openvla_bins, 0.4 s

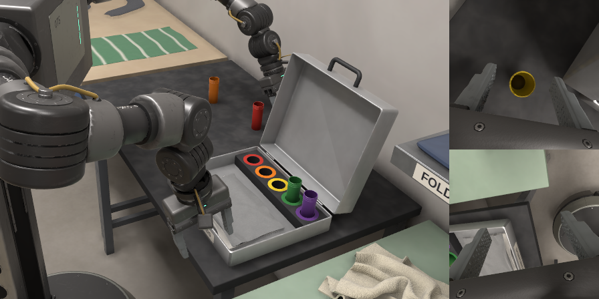R -35 167 966, 14 76 63, -86 41 -30, 85. L 188 -117 1558, 34 91 22, -62 40 -68, 66. Base. Camera 863, 6 -83 -55

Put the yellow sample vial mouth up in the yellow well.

128 128 128 128 128 128 197 128 134 131 129 128 128 120 128 128 128
